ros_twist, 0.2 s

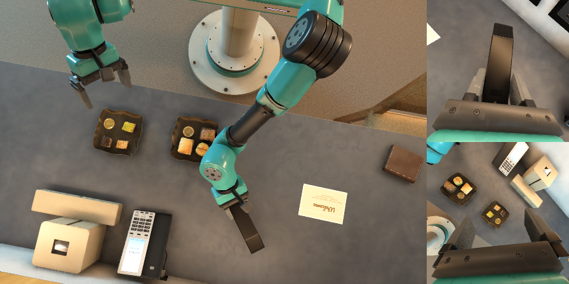R 612 -278 347, 59 19 -79, 69 -62 37, 94. L 845 92 81, 62 45 -65, 59 -81 0, 47. Camera 776 0 1058, -12 -2 -99, -17 99 0

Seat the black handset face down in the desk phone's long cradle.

right_twist: {linear: {x: 0.068, y: 0.081, z: -0.036}, angular: {x: 0.15, y: -0.03, z: 0.27}}
right_gripper: {position: 0.094}
left_twist: {linear: {x: -0.004, y: -0.009, z: 0.038}, angular: {x: -0.02, y: 0.07, z: -0.71}}
left_gripper: {position: 0.034}
